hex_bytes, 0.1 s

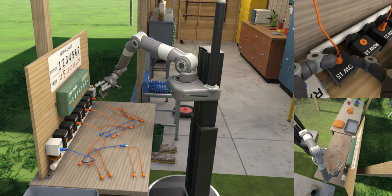R -341 853 2118, -53 65 -54, -5 -66 -75, 21, tips 0 -24 158, 30 125 157, 0 21 160, -30 125 157. Base. Camera 1005, 1 38 93, 100 -3 0

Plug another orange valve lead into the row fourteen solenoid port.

87B85B743800800800DC7800800800800800800800800800800800800800800800
